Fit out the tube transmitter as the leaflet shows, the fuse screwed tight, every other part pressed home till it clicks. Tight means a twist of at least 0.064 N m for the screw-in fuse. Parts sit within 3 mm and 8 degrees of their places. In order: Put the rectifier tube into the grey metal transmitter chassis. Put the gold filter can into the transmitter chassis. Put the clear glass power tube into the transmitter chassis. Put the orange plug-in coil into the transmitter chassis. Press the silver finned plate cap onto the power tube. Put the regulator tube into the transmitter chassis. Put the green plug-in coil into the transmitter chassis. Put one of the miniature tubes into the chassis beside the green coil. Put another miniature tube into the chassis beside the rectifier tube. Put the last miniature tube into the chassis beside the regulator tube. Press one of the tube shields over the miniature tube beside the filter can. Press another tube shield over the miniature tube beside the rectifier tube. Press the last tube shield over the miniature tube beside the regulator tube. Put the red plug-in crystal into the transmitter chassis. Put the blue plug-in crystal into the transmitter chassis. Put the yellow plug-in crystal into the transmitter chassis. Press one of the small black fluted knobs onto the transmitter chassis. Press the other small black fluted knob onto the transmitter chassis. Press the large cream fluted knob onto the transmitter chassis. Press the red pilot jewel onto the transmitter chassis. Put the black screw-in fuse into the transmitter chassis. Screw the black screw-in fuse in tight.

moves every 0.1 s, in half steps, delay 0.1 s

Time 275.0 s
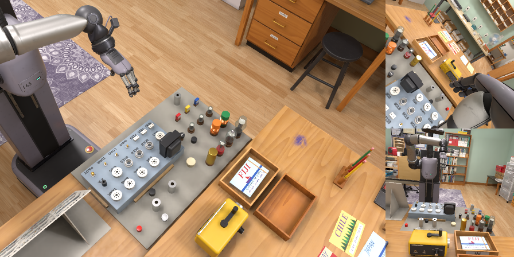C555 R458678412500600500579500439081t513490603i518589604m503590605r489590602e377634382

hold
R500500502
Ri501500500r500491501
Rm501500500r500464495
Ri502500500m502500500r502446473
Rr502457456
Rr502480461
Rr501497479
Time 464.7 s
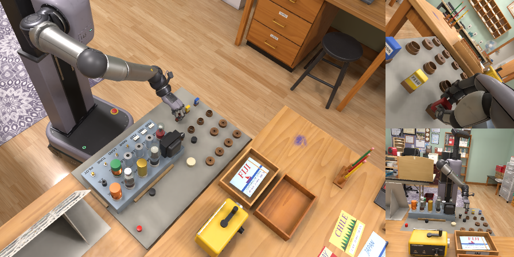C555 R504760445516598487574479436011t513528604i520552605m505550606r492534556e432677427

Rt500502499i500499500m500498499
R498494502t500508498i500498499m500496498r500500499e498504496
R498486502t501514496i499496498m500493498r500500497
R500470502t501515495i499494498m499492497
R500458502
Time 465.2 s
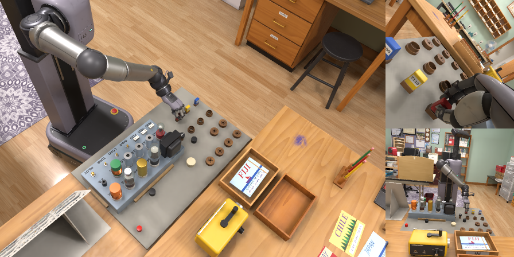C555 R503760445515598487574480436008t513529604i520550605m506549605r492534554e432677427

R500454502m499492496r500500498
R498460502r500500498
R498474502r500500498
hold
R500494502i499494498r500500498
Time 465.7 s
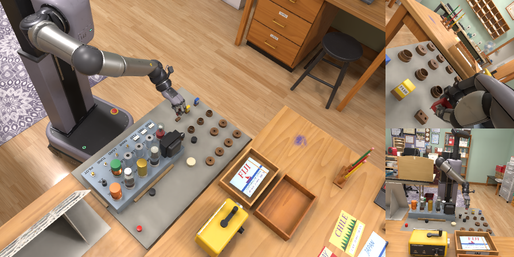C555 R503752445516598487574479436007t513529604i520550605m505548605r492534551e430672426

hold
hold
Rr500501498
R498488500
R494468498
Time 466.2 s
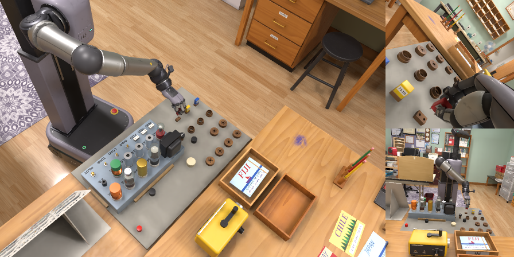C555 R504752445516598487574480436007t513529604i520550605m505548605r492535548e430672426

R483450489500498500500
R465440476502496502500r500501499
R442442457504494504500e424462447
R419454440506492504500
R405470428506492504500
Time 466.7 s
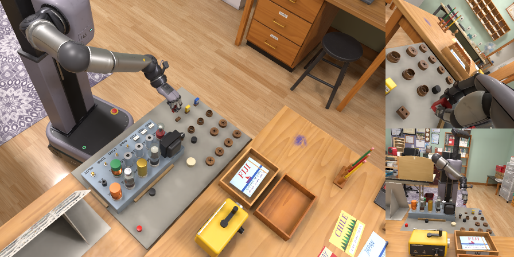C555 R497742439515598488576481437007t513529604i520550605m505548605r492536547e422665421

R397486425506492504500
R407502434504492506500
R430518453
R459524472
R481524487
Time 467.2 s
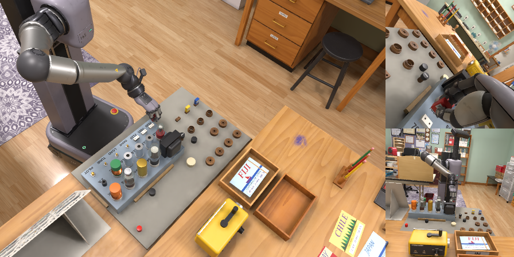C555 R479741426513599492579485441007t513529604i520550605m505548605r492536547e399664408

R494518496
hold
hold
R500498502500500500500
R500498502
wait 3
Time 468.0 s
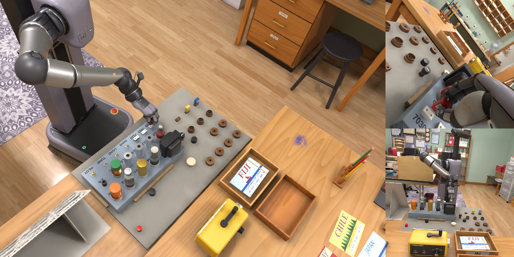C555 R477744425512599493580486441007t513529604i520550605m505548605r492536547e397666407

R500500502500498500500
R500504502
R500508502
R500510502
R500510502
R500510502
R500510502
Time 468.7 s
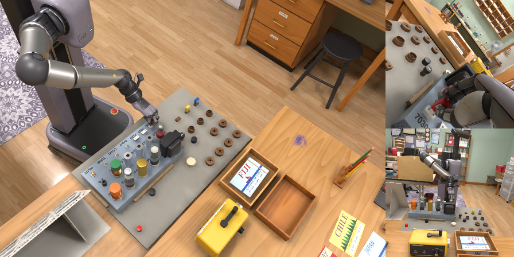C555 R477745425512599493580486442007t513529604i520550605m505548605r492536547e397667407

R500508502
hold
hold
hold
R500500502t500516494i499492497
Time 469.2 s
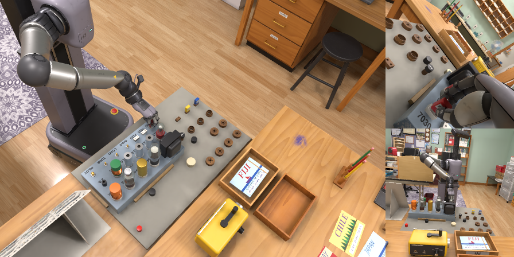C555 R477747425512599493580486442007t513529604i520550605m505548605r492536547e398667407

R500504502t501523490i498488495m499489495
R500510502t501524489m499488494
R500516502t502524489
R500520502
R498524500
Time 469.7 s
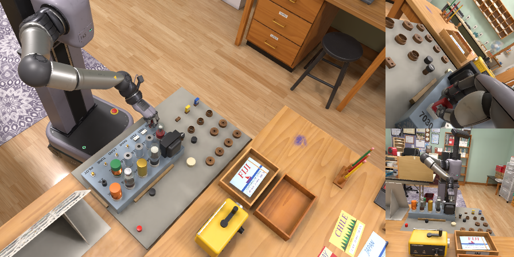C555 R477748425513599493580485442006t512530604i519549605m504548605r492536547e399668407

R500524500
R500524500
R500524498
R500522498
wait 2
R500508498
R500496498
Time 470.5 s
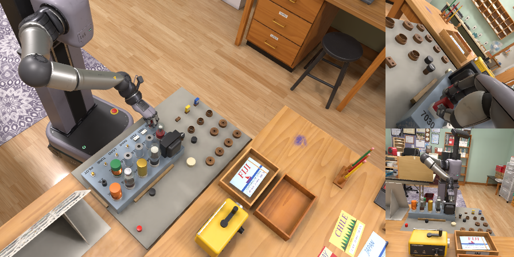C555 R477749425514599492580485442006t512530604i519550605m504548605r492536547e399669407

R500490498
R500490500
R500490500
hold
hold
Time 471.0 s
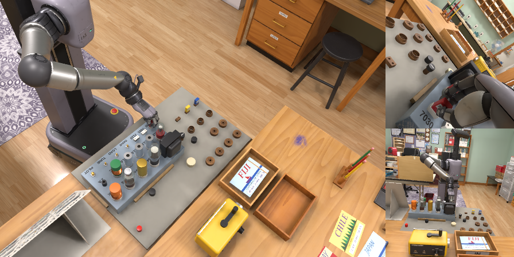C555 R477748425512599493580486442006t513530604i520550605m504548605r492536547e398668407

R500496500t502518493i499492497m501490495
R500500500t501506498i500497499m500497498
Rt500499500i500501500m499501500
Rt499498500i500502500m499502500
R500498500t499497500i500503500m499503500
R500492502t500497500i500504500m500504500
R500476502i500502500
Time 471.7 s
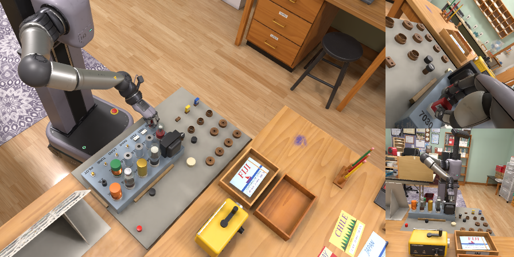C555 R477748425512599493580486442012t513527604i520552605m504551605r492536547e398668407

R506462508t500497500i500502500m500505500r500500501
R525458525502502502500t500496500i500504500m501505500r500499504
R548466546t500496500r500498505
R577476573502504506500r500498506e592482546
R600488594502504506500m501501500r500499505e619492565
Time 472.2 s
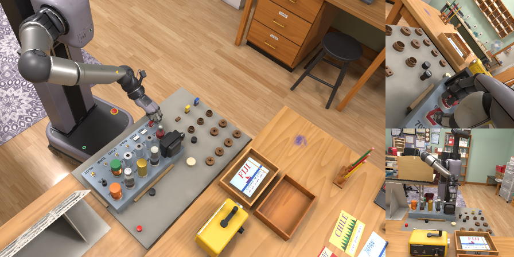C555 R480742428512599494580487441023t513522604i520557605m504557605r492535550e401664409

R615496607504506508500e630504580
R619502613506506508500i500501500e628516592
R619508615506506510500e621530601
R617516613506506508500
R611530607506506508500
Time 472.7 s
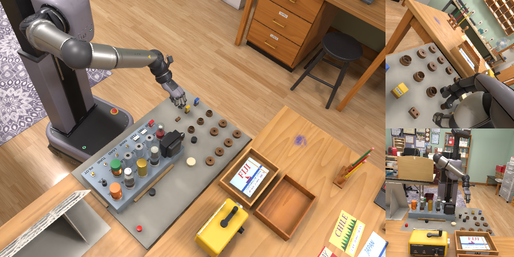C555 R506742450504600497577494437025t513521604i520559605m505558606r492534555e431667430

R600544596504504506500
R575554573504504504500
R546556546
R523542521
R508522508
